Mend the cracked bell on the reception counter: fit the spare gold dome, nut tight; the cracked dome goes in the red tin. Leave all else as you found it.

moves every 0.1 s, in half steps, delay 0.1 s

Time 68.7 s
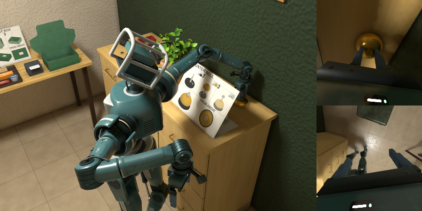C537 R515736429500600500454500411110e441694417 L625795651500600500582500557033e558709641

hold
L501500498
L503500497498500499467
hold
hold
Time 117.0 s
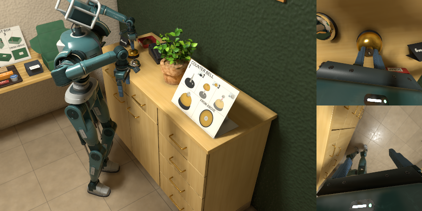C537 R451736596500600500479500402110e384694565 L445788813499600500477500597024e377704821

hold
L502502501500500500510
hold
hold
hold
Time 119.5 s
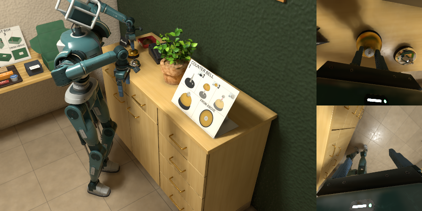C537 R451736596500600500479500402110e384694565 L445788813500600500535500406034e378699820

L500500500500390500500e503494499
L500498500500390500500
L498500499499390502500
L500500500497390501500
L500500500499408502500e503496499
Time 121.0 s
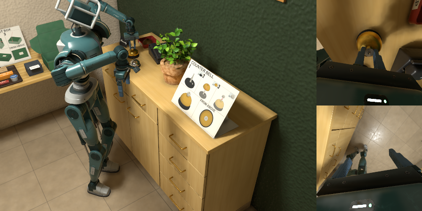C537 R451736596500600500479500402110e384694565 L445788813500600500599500516024e380696819

L500502500501606498500e494510501
L500502500501610498500
L500502500501610498500
L500502500502610497500
L500502500502612497500e492510502
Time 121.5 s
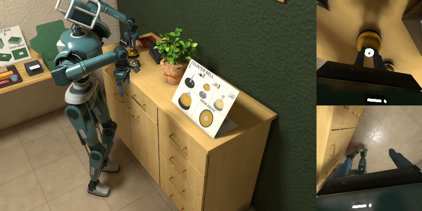C537 R451736596500600500479500402110e384694565 L445788813499600500567500426024e379698819

L500504500502612497500
L500504500501610498500
L500504500501610498500
L500504500501610498500e496510502
L500504500501610498500
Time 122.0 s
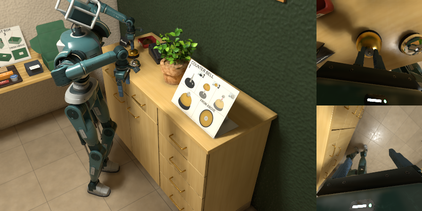C537 R451736596500600500479500402110e384694565 L445788813500600500474500403024e378700820

L500506500501610498500
L499506502501610498500
L499506502501610498500e494508501
L499506502501602498500
L500506500501584498500
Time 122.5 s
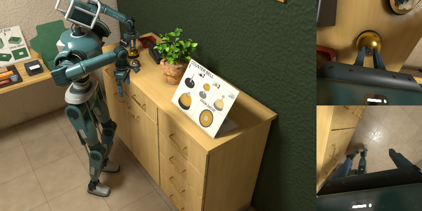C537 R451736596500600500479500402110e384694565 L445788813500600499409500459024e378701820

L500506500501566498500
L500506500501560498500
L499506502501558498500e499510502
L499506502501558498500
L499506502501550498500
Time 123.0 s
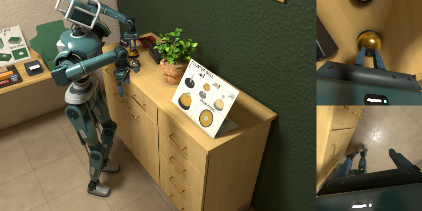C537 R451736596500600500479500402110e384694565 L445788813499600499402500521024e377702820

L499506502501530498500
L502506501501512498500
L502506501
hold
L502502501500500500500
hold
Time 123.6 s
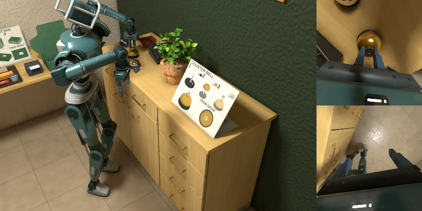C537 R451736596500600500479500402110e384694565 L445788813500600500409500542024e377703820

hold
hold
L500500500
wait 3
L500500500500500500512
hold
hold
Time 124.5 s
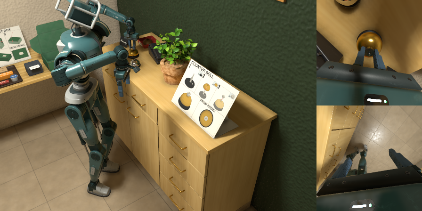C537 R451736596500600500479500402110e384694565 L445788813500600500409500542029e377702820

hold
L500498500
L502486501500502500500
L502470501
L497456501
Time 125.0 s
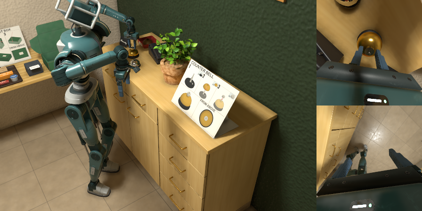C537 R451736596500600500479500402110e384694565 L445786813500600499410500543036e377702820

L493444496500500500540
L483424490500500500540
L473408483500500500540
L469402481502500501540e451486477
L469404481502500501540
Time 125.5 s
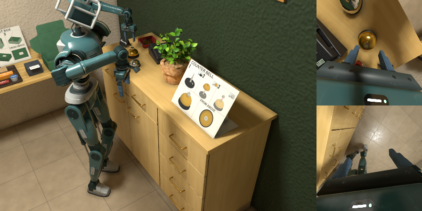C537 R451736596500600500479500402110e384694565 L441768811500600500410500543062e369698817

L476424485500500500540
L483448490500500500534
L491474495
hold
hold
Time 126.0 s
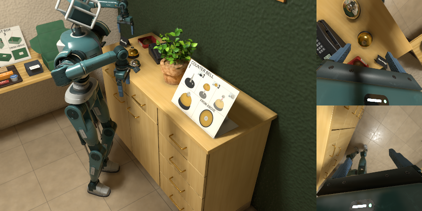C537 R451736596500600500479500402110e384694565 L436753808500600500410500543107e361696812

hold
L500500500
hold
hold
hold
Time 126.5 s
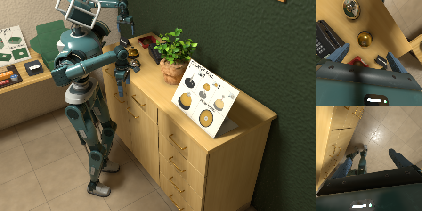C537 R451736596500600500479500402110e384694565 L436753808500600500410500543109e361696812

hold
hold
hold
hold
hold
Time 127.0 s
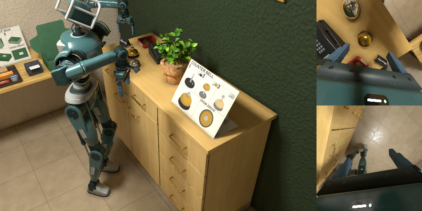C537 R451736596500600500479500402110e384694565 L436753808500600500410500543109e361696812

done
